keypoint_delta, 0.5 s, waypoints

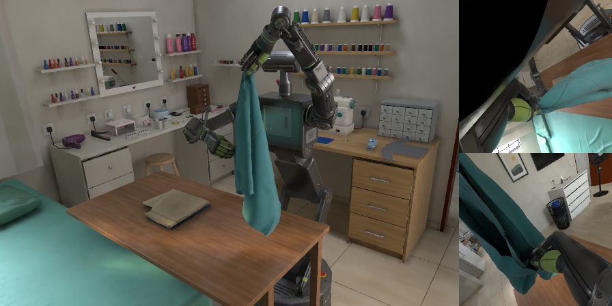R 2 487 1400, 90 43 -6, -7 0 -100, 0, tips 14 48 124, 22 55 127, 3 43 124, -13 47 122, -28 49 109. L 63 179 1354, -66 74 -14, -8 -26 -96, 0, tips 15 -45 124, 22 -53 126, 3 -48 124, -12 -46 122, -28 -49 109. Base. Camera 1644, -2 34 94, 100 5 0

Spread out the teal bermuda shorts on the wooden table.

R464477512497506489495506489t504528487i498479491m502495497r500500500l500500500 L500499501500501499500501499t507457471i496529485m502511494l500500500 B500500500
